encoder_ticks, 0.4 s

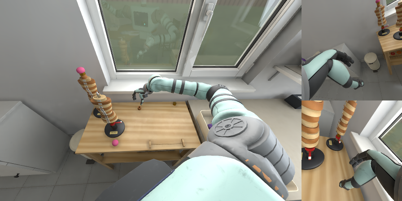R joints 39 63 -43 106 77 -58 52, 497 -220 187, -7 25 -97, 96 27 0, 51, tips 12 7 105, 17 70 106, 4 70 105. L joints -44 63 77 121 136 -103 36, 220 500 406, 0 -21 -98, -100 -1 0, 51, tips 12 -7 104, 18 -71 105, 3 -71 105. Torso joints 314. Base. Head -33 45. Camera 89 -43 682, 55 -38 -74, -54 -84 3
2489,2761,1560,3249,2926,1384,2635,51,12,7,105,17,70,106,4,70,105,1548,2765,2919,3421,3600,873,2463,51,12,-7,104,18,-71,105,3,-71,105,314,0,0,2048,1678,2563

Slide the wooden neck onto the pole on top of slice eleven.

2406,2602,1576,3056,2641,1471,2827,40,13,12,104,17,66,105,4,67,105,1548,2765,2919,3421,3600,873,2463,51,12,-7,104,18,-71,105,3,-72,105,314,0,0,2048,1678,2563
